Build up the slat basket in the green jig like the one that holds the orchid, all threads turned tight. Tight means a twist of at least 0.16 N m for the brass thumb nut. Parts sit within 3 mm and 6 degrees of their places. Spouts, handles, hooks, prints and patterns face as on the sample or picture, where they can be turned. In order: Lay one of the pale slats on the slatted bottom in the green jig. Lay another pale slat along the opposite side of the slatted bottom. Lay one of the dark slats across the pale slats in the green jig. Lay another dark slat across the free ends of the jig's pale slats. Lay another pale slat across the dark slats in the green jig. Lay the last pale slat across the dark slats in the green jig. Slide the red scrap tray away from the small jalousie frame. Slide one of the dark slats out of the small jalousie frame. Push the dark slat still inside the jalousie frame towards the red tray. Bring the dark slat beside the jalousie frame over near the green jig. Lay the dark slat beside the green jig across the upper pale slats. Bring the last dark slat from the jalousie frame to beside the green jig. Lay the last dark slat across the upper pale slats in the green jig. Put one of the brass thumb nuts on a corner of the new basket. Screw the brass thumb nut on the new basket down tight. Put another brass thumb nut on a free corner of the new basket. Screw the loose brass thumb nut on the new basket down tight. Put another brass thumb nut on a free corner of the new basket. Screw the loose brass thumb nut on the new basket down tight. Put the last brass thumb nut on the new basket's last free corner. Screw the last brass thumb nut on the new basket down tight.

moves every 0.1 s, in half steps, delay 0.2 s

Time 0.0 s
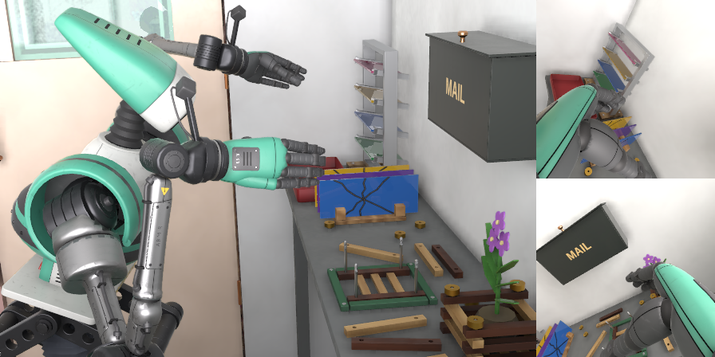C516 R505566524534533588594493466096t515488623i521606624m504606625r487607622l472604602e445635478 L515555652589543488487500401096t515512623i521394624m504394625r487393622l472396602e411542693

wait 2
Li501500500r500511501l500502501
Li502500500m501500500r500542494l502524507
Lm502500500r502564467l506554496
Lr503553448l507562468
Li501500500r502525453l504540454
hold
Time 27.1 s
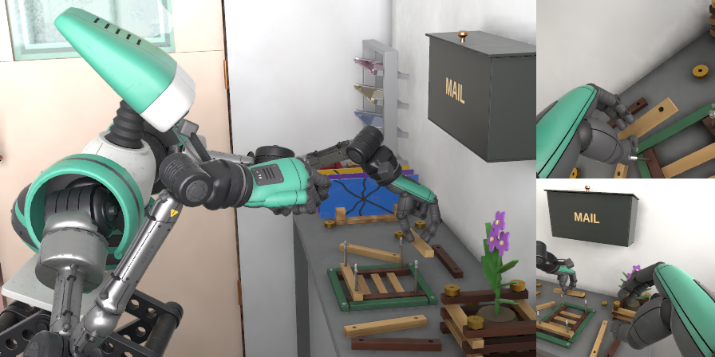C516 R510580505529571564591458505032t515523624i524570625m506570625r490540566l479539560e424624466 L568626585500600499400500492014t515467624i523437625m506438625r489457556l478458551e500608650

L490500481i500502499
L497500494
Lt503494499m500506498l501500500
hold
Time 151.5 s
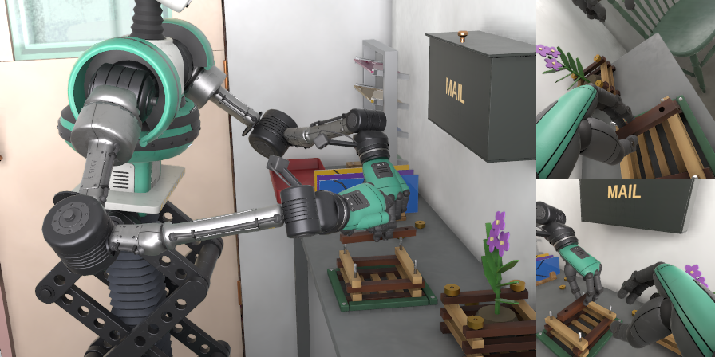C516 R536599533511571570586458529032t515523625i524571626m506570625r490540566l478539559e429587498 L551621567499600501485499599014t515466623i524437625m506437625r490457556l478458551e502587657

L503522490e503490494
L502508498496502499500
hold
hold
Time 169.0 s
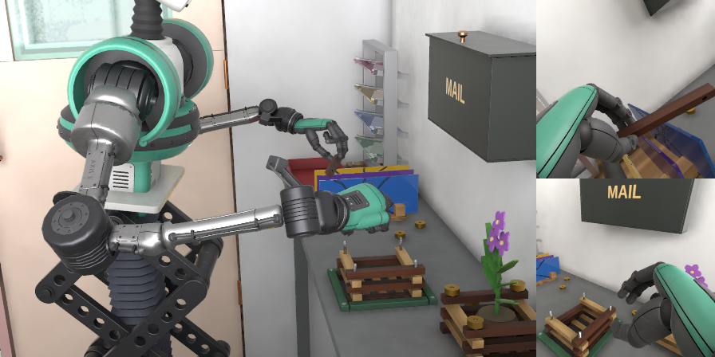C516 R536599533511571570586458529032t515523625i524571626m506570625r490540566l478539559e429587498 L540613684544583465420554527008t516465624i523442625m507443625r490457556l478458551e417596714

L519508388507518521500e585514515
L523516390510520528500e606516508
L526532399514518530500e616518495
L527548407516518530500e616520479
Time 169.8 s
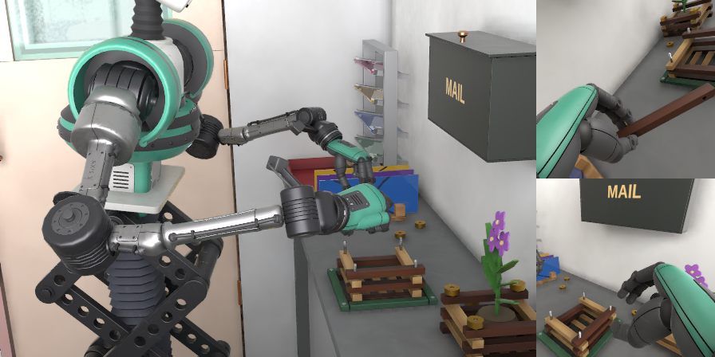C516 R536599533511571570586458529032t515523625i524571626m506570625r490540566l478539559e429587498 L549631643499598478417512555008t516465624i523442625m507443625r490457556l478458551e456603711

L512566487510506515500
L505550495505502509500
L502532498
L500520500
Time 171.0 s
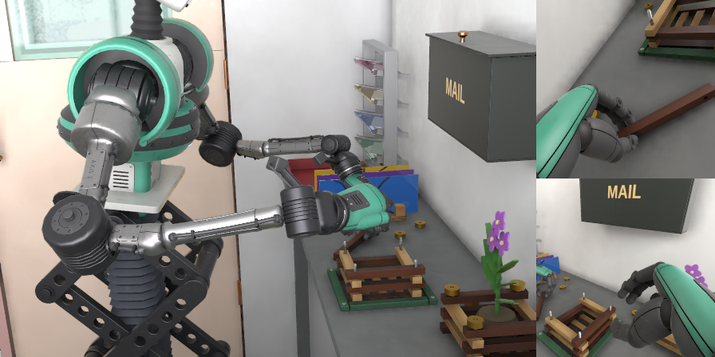C516 R536599533511571570586458529032t515523625i524571626m506570625r490540566l478539559e429587498 L551646641490598483418502558008t515465624i524442625m507443625r490457556l478458551e464605704

L498502500t501488496i499507497m499506497
L500500500498500498500t500496499i500502499m500502499
L500500500t500501500i500499500m500499500
Lt500501500i500498500
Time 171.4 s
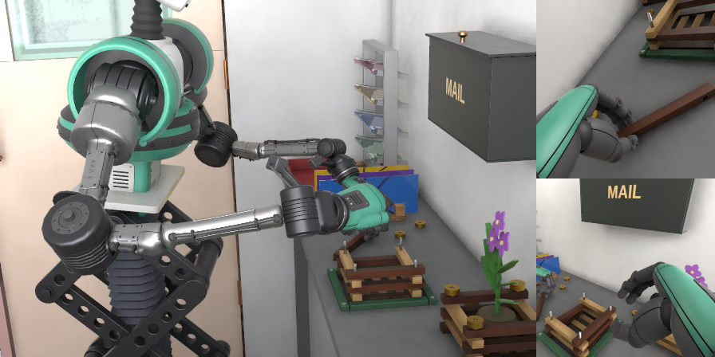C516 R536599533511571570586458529032t515523625i524571626m506570625r490540566l478539559e429587498 L551647640494598481419506558010t515466624i524441625m507442625r490457556l478458551e461606705

Lt500502500i500498500m500498500
Lt500502500i500498500m500498500
Lt500505500i500494500m500493500r500501502l500501501
Lt500509500i500490500m500489500l501503503
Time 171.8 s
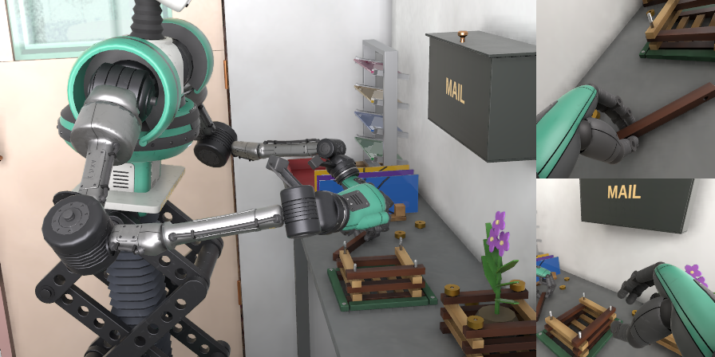C516 R536599533511571570586458529032t515523625i524571626m506570625r490540566l478539559e429587498 L550647640494598481419506558014t515468624i524439625m507440625r490457556l478458551e461606705

Lr500500505l501503504
Lr500501504l501501505
Lr500501507l500500504
Ll500500502
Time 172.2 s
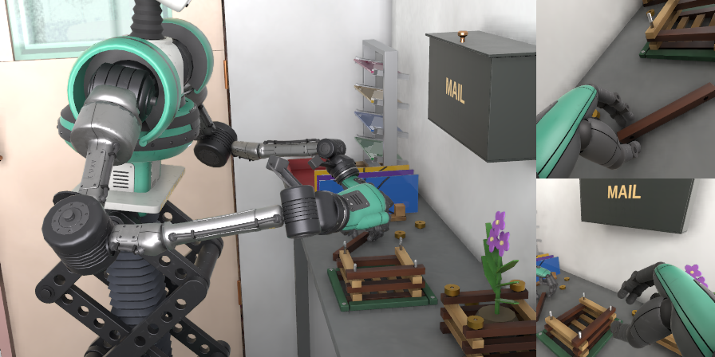C516 R536599533511571570586458529032t515523625i524571626m506570625r490540566l478539559e429587498 L550647640494598481419506558032t515477624i524430625m507430625r490458560l479461555e461606705

Lr500501504l500500502
hold
L500498500502500502500r500500501l500500502
L500496498504498503500
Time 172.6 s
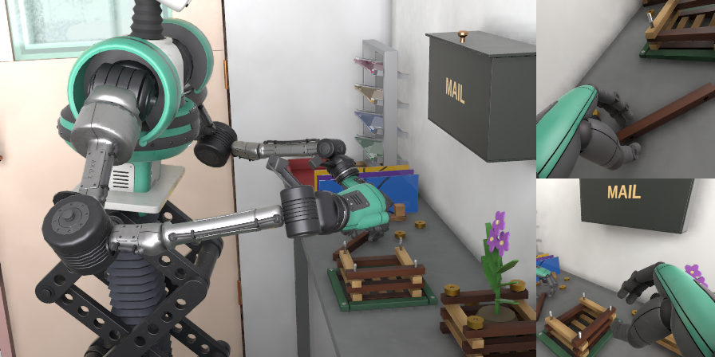C516 R536599533511571570586458529032t515523625i524571626m506570625r490540566l478539559e429587498 L550647640494598481419506558033t515477624i524429625m507429625r490460565l478461558e461606705

L497496494506498501500
L489496480510496499500l501500501
L478494467515496496500
L471494458517496494500
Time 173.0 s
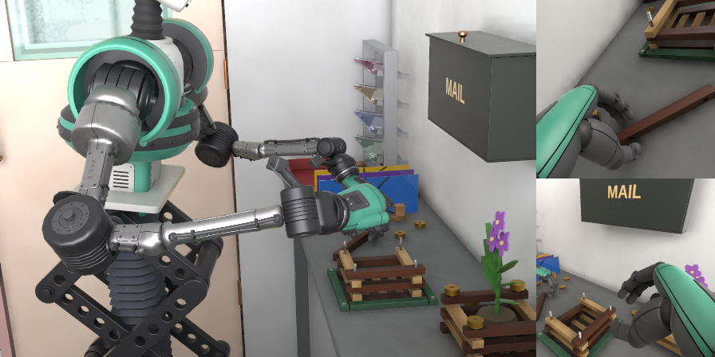C516 R536599533511571570586458529032t515523625i524571626m506570625r490540566l478539559e429587498 L550646639493599485417503556033t515477624i524429625m507429625r490460566l478461559e462606704

L468496455517496492500
L469496462515498492500
L471498472513500494500
L484500484507500495500
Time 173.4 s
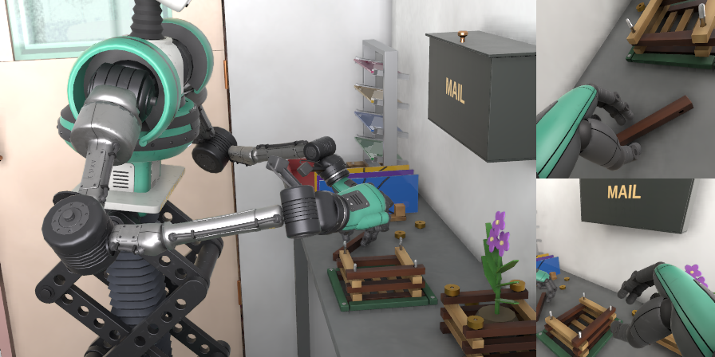C516 R536599533511571570586458529032t515523625i524571626m506570625r490540566l478539559e429587498 L543646631499600497416500554033t515477624i524429625m507429625r490460566l479461560e460609700

L495500495
L500498500
hold
hold
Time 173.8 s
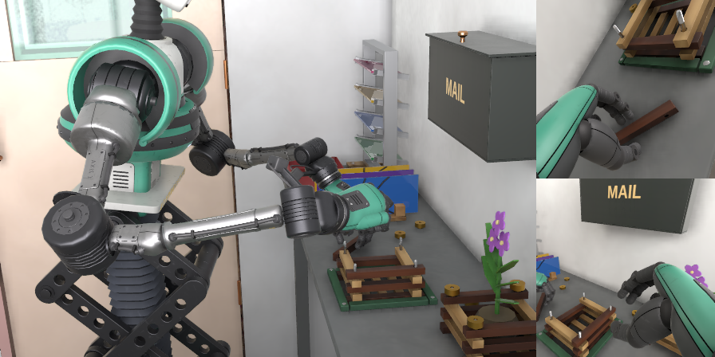C516 R536599533511571570586458529032t515523625i524571626m506570625r490540566l478539559e429587498 L541646629501600500416501554033t515477624i524429625m507429625r490460566l479461560e459610699

L495500505500502502500
L489502509
L487498510
L487494508
L487494508
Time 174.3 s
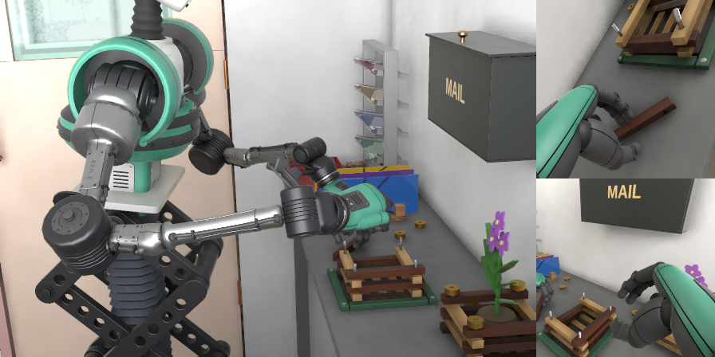C516 R536599533511571570586458529032t515523625i524571626m506570625r490540566l478539559e429587498 L539645630500600500417500555033t515477624i524429625m507429625r490460566l479461560e458609700

L487496508
L489496509
L491496505
L500494502
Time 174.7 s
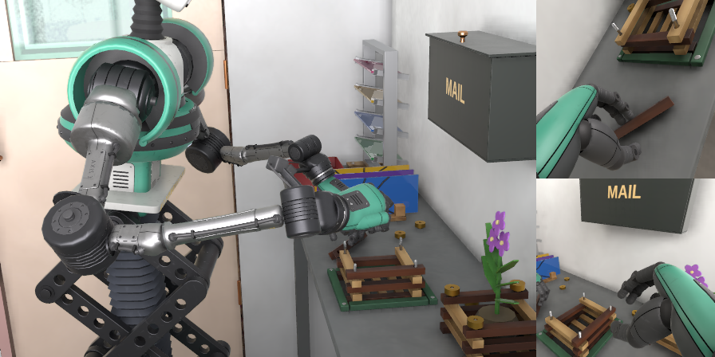C516 R536599533511571570586458529032t515523625i524571626m506570625r490540566l478539559e429587498 L537644632500600500417500555033t515477624i524429625m507429625r490460566l479461560e455608703

L506492497
L511490493
L509492493
L505496495
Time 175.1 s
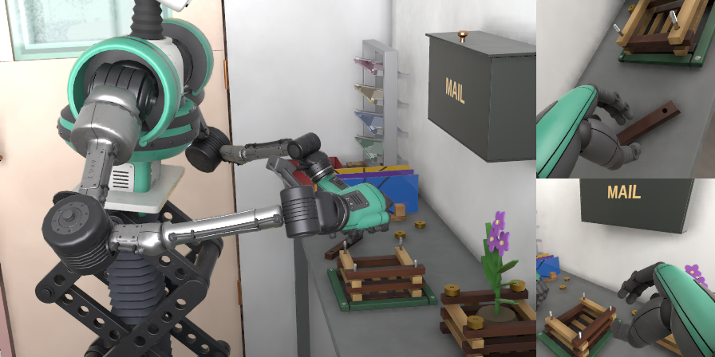C516 R536599533511571570586458529032t515523625i524571626m506570625r490540566l478539559e429587498 L538643631500600500417500555033t515477624i524429625m507429625r490460566l479461560e457608702

L502498498
hold
hold
L500512502502500500500t500499500m500501500
L498522502502502500500t500497500i500503500m500503500
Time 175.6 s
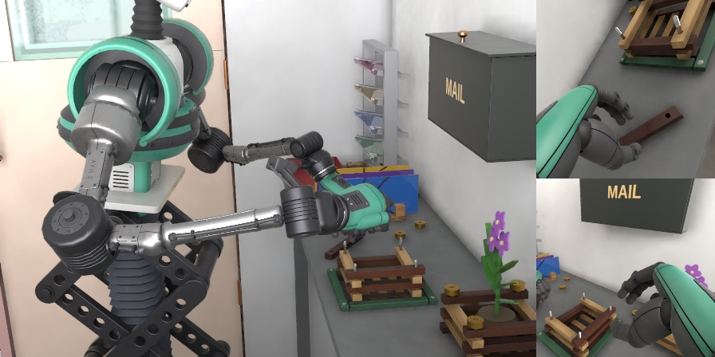C516 R536599533511571570586458529032t515523625i524571626m506570625r490540566l478539559e429587498 L539642631500600500417500555033t515477624i524429625m507429625r490460566l479461560e458609701

L498524502i500502500m499502500
L500520502t500492499i499504500m499503499r500500498l500500498
L500512500t500499500i500501500m500501500r500501500l500501500
Lt500496499i500502499m500503499r500500499l500500499
